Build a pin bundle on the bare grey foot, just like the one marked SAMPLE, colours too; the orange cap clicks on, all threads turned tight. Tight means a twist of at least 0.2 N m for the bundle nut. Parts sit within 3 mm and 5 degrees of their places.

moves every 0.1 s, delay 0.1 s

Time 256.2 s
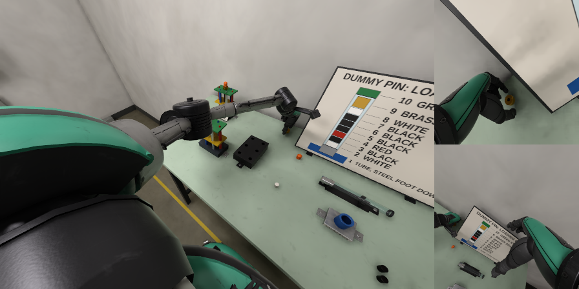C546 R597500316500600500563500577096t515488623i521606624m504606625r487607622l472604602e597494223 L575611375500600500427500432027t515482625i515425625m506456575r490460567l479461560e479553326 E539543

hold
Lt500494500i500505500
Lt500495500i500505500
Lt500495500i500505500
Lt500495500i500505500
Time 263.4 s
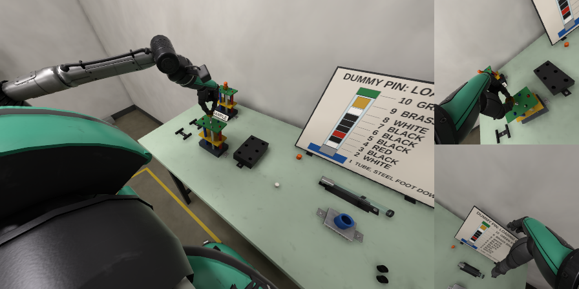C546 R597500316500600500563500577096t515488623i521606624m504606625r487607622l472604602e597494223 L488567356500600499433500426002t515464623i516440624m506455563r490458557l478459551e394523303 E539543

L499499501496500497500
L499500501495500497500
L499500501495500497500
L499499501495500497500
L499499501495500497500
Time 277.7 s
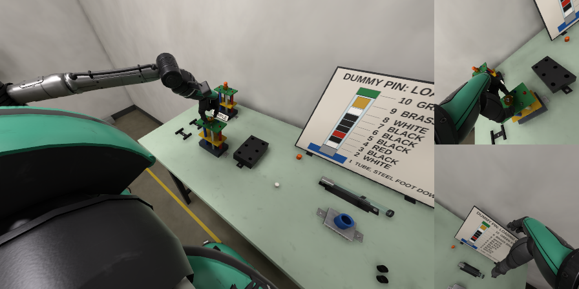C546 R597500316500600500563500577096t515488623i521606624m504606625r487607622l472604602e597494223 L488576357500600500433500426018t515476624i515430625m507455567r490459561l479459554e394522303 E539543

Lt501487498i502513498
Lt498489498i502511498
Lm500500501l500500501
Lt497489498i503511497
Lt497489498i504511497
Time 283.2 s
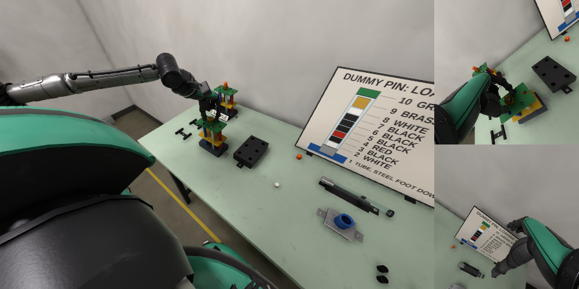C546 R597500316500600500563500577096t515488623i521606624m504606625r487607622l472604602e597494223 L488576357500600500433500426008t499469624i530437625m507455569r490460563l478459556e394522303 E539543

Lt514506500i487495500
Lt509499499i492502499
Lt504492499i497509499
Lt502487498i501513498
Lt499489498i502512498
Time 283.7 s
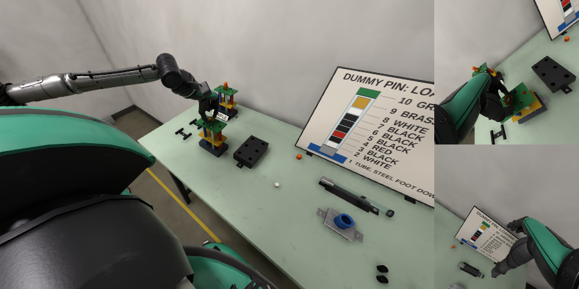C546 R597500316500600500563500577096t515488623i521606624m504606625r487607622l472604602e597494223 L488576357500600500433500426011t515471624i515435625m507455569r490460563l478459556e394522303 E539543

Lt498490498
Lt498490498i503511497
Lt497489498i504511497
Lt496488498i504512497
Lt496487498i504512497
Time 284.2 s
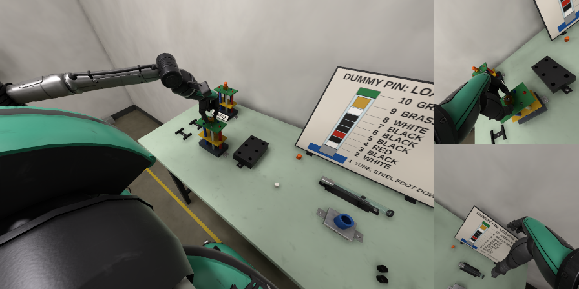C546 R597500316500600500563500577096t515488623i521606624m504606625r487607622l472604602e597494223 L488576357500600500433500426010t510470624i520436626m507455569r490460563l478459556e394522303 E539543

Lt497486498i503513497
Lt498486498i502513497
Lt500486498
Lt497497499i503502499
Lt496500499i504499499
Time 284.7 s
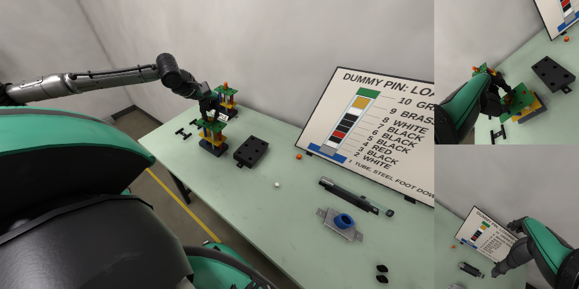C546 R597500316500600500563500577096t515488623i521606624m504606625r487607622l472604602e597494224 L488576356500600500433500426003t502466625i527441626m507455569r490460563l478459556e394522303 E539543

Lt496501500i505497500
Lt499503500i502496500
Lt505506500i495493500
Lt512508500i488493500
Lt515507500i486494500
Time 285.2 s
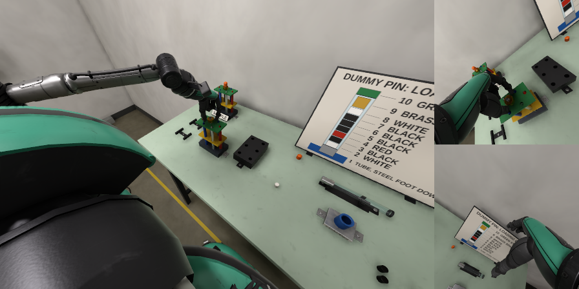C546 R597500316500600500563500577096t515488623i521606624m504606625r487607622l472604602e597494223 L488576357500600500433500426010t502470624i528435625m507455569r490460563l478459556e394522303 E539543

Lt511502500i490499500
Lt506495499i496505499
Lt502489498i499511498
Lt501487498i501512498
Lt498490498i501511498
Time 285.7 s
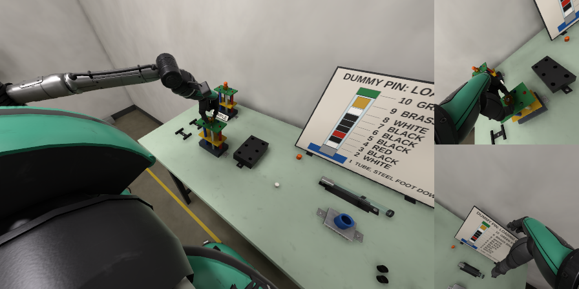C546 R597500316500600500563500577096t515488623i521606624m504606625r487607622l472604602e597494223 L488576357500600500433500426011t515471624i515435625m507455569r490460563l478459556e394522303 E539543

Li503511498
Lt497489497i504511497
Lt496489497i504511497
Lt496487498i504512497
Lt497487498i504512497
Lt498486498i503513497
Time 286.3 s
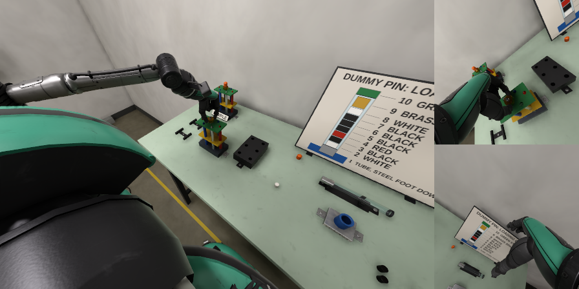C546 R597500316500600500563500577096t515488623i521606624m504606625r487607622l472604602e597494223 L488576357500600500433500426009t509470624i521437625m507455569r490460563l478459556e394522303 E539543

Lt499486498i501513497
Lt501486498
Lt496498500i503500500
Lt495501500i505497500
Lt497502500i504496500
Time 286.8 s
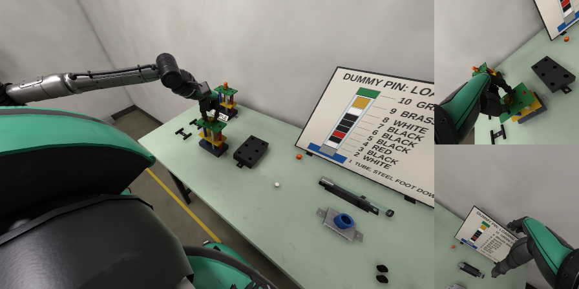C546 R597500316500600500563500577096t515488623i521606624m504606625r487607622l472604602e597494224 L488576356500600500433500426003t501466624i527442625m507455569r490460563l478459556e394522303 E539543

Lt502505500i498494500
Lt510508500i491492500
Lt514508500i486493500
Lt513504499i488497499
Lt508498499i493503499
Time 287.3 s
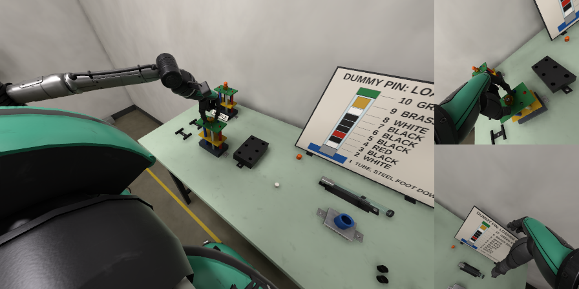C546 R597500316500600500563500577096t515488623i521606624m504606625r487607622l472604602e597494223 L488576357500600500433500426015t507474625i522432626m507455569r490460563l478459556e394522303 E539543

Lt504491498i498509498
Lt502487498i501512498
Lt499489498i502511498
Lt498490498
Lt497490497i503511497
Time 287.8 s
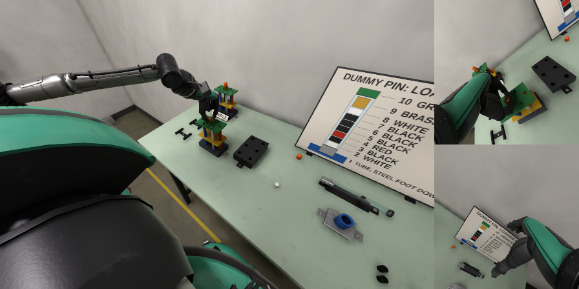C546 R597500316500600500563500577096t515488623i521606624m504606625r487607622l472604602e597494223 L488576357500600500433500426010t515471624i516435625m507455569r490460563l478459556e394522303 E539543

Lt496489497i504511497
Lt496488498i505512497
Lt496487498i504512497
Lt497486498i503513497
Lt499486498i502513497
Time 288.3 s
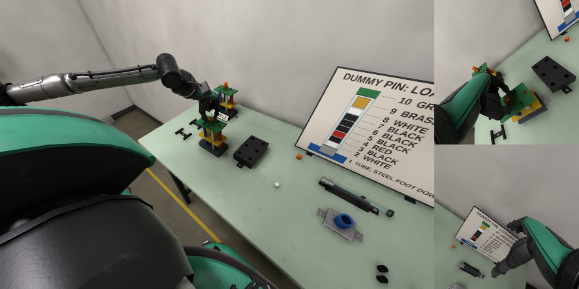C546 R597500316500600500563500577096t515488623i521606624m504606625r487607622l472604602e597494223 L488576357500600500433500426008t507469624i522437625m507455569r490460563l478459556e394522303 E539543

Lt501486498
Lt497497500i503502500
Lt496500500i504498500
Lt496502500i504497500
Lt500504500i500495500
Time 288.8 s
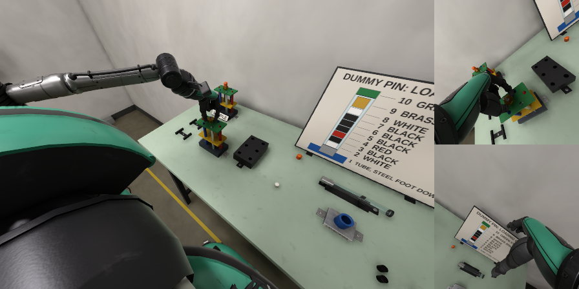C546 R597500316500600500563500577096t515488623i521606624m504606625r487607622l472604602e597494223 L488576357500600500433500426004t499467624i530440625m507455569r490460563l478459556e394522303 E539543

Lt507507500i494493500
Lt514508500i488492500
Lt515506500i487494500
L500500500t510501499i491500499
Lt505494499i496507499
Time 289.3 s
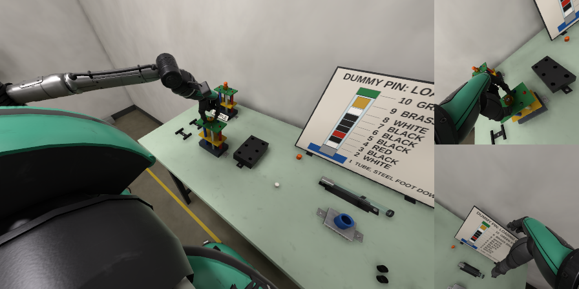C546 R597500316500600500563500577096t515488623i521606624m504606625r487607622l472604602e597494223 L488576357500600500433500426016t511474624i520431625m507455569r490460563l478459556e394522303 E539543

Lt502488498i500512498
Lt498488498i501512498
hold
Li502511498
Lt497489497i504511497
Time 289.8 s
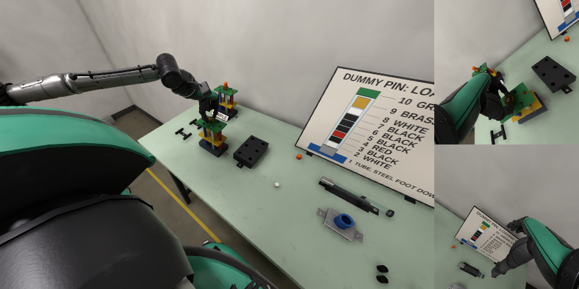C546 R597500316500600500563500577096t515488623i521606624m504606625r487607622l472604602e597494223 L488576357500600500433500426010t514471624i516435625m507455569r490460563l478459556e394522303 E539543

Lt496488497i505512497
Lt496487498i505512497
Lt497486498i504512497
Lt498486498i502512497
Lt500486498i501512497
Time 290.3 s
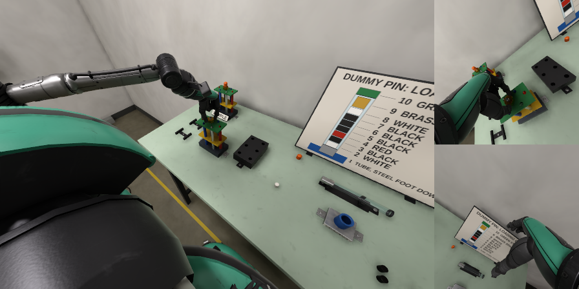C546 R597500316500600500563500577096t515488623i521606624m504606625r487607622l472604602e597494223 L488576357500600500433500426007t506469624i524438625m507455569r490460563l478459556e394522303 E539543

Lt496497500i503503500
Lt496499500i504500500
Lt496501500i505498500
Lt498503500i502496500
Lt504506500i496493500
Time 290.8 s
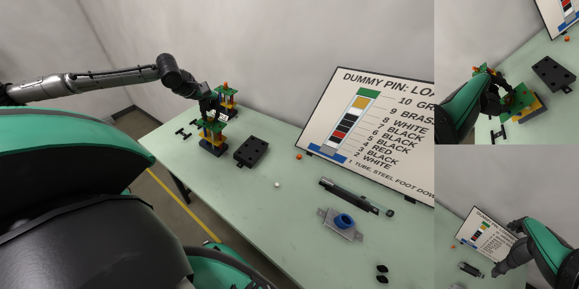C546 R597500316500600500563500577096t515488623i521606624m504606625r487607622l472604602e597494223 L488576357500600500433500426004t499467624i530440625m507455569r490460563l478459556e394522303 E539543

Lt511508500i489492500
Lt515507500i486494500
Lt512503499i489498499
Lt507496499i495504499
Lt503490498i499510498
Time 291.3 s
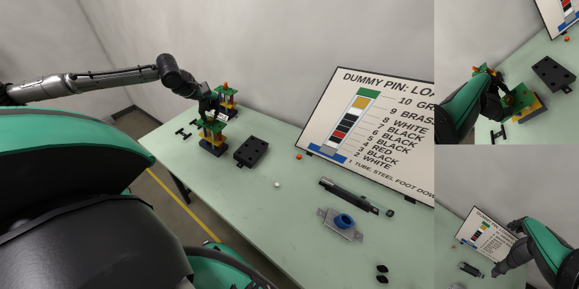C546 R597500316500600500563500577096t515488623i521606624m504606625r487607622l472604602e597494223 L488576357500600500433500426017t513475624i517431625m507455569r490460563l478459556e394522303 E539543

Lt501487498i500512498
Lt498489498i501511498
Li503511498
Lt497489497i504511497
Lt496489497i504512497
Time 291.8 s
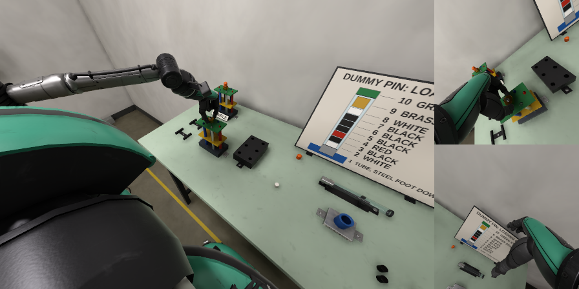C546 R597500316500600500563500577096t515488623i521606624m504606625r487607622l472604602e596494223 L488576357500600500433500426010t514471624i517435625m507455569r490460563l478459556e394522303 E539543

Lt496488498i504512497
Lt496487498i504512497
Lt497486498i503513497
Lt499486498i502513497
Lt501486498
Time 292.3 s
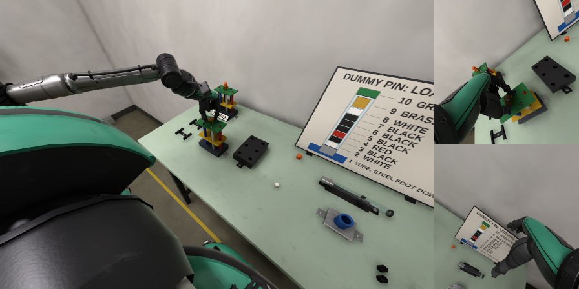C546 R597500316500600500563500577096t515488623i521606624m504606625r487607622l472604602e597494223 L488576357500600500433500426006t504468624i525439625m507455569r490460563l478459556e394522303 E539543

Lt497498500i503501500
Lt495501500i504498500
Lt496502500i503496500
Lt501505500i499494500
Lt509507500i493492500
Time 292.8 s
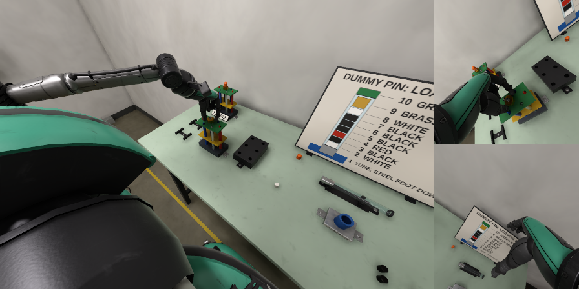C546 R597500316500600500563500577096t515488623i521606624m504606625r487607622l472604602e597494223 L488576357500600500433500426005t498467624i531439625m507455569r490460563l478459556e394522303 E539543

Lt514508500i487493500
Lt514506500i487495500
Lt509499499i492502499
Lt504492498i497508498
Lt501487498i500513498
